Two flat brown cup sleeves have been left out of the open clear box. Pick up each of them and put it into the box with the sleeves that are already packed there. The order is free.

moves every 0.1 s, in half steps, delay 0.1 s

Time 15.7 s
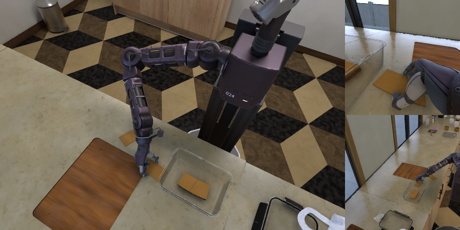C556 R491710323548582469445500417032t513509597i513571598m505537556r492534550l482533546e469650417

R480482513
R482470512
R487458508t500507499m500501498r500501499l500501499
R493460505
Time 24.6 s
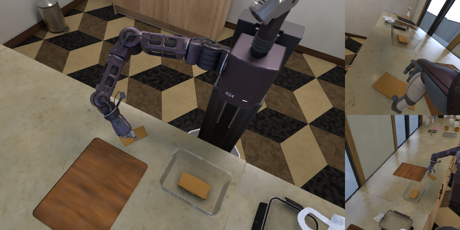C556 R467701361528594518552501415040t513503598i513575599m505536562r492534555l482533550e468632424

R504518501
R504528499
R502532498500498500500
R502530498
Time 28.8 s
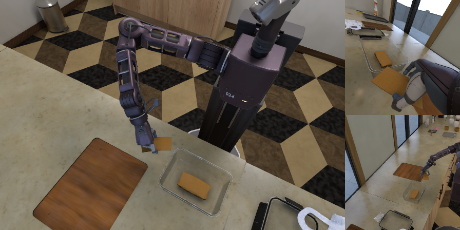C556 R495683338538593503511499401034t513507596i513570597m505537552r492536547l482535543e469621422

hold
hold
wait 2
R516490486497500495500
R531478470491502491500
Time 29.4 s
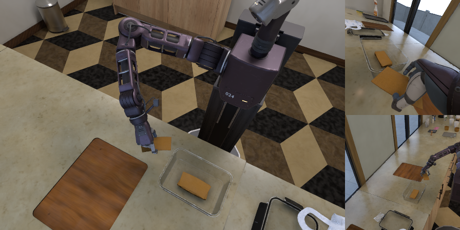C556 R495683338538592503511499401034t513507596i513570597m505537552r492536547l482535543e469621422

R547468454486502486500
R556462445482504481500
R563456438481506479500
R568456433481510479500
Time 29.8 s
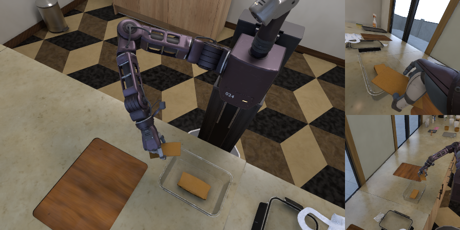C556 R505676328548588493508488401034t513507596i513570597m505537552r492536547l482535543e469620416

R571460427483518477500
R572466423487524478500
R567482425494530483500
R562500434502534488500
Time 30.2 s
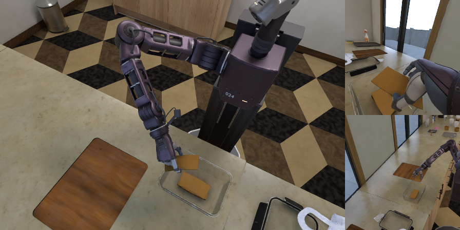C556 R519668312558578478493478403034t513507596i513570597m505537552r492536547l482535543e471612402

R552518449511536495500e548450402
R543532466516536502500e549462412
R533544484523532509500e547472424
R529550498524526514500e548478430
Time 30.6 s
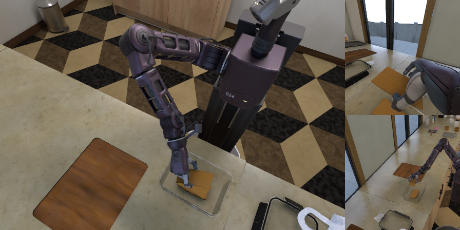C556 R529673302553579470469486406034t513507596i513570597m505537552r492536547l482535543e480601381

R523548507526522514500e547482440
R520542515524518514500e543484452
R516532516518512513500e535488465
R510522514513508510500e526492475
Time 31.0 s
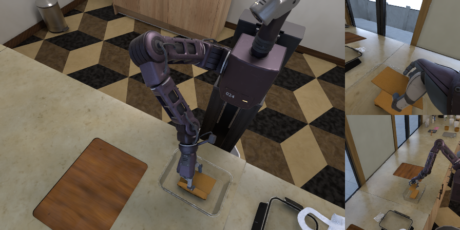C556 R532683304542588478456498410034t513507596i513570597m505537552r492536547l482535543e490597369

R505512509507504505500e514494488
Re505496497
R504498501502500500500
hold
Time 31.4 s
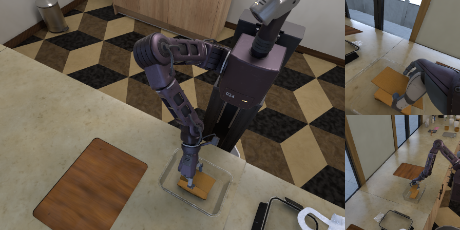C556 R533685306538591481454501411034t513507596i513570597m505537552r492536547l482535543e493596365

hold
hold
R502516500e482528499
R502534500e468554495
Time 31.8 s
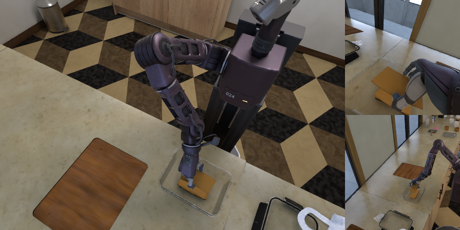C556 R533685306538591481454501411034t513507596i513570597m505537552r492536547l482535543e494596365

R500552500498500500500e458578494
R502558500e460588494
R502560500e466586497
R504552501e476574499
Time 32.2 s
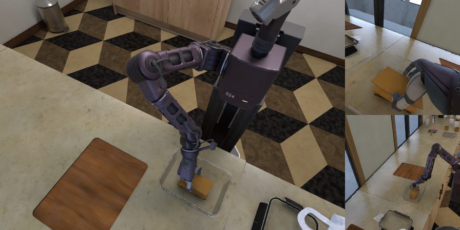C556 R533696306538590481454501411034t513507596i513570597m505537552r492536547l482535543e487610364

R504540501e482556501
R502528502500500502500e487546504
R502518502e489534506
R502512500
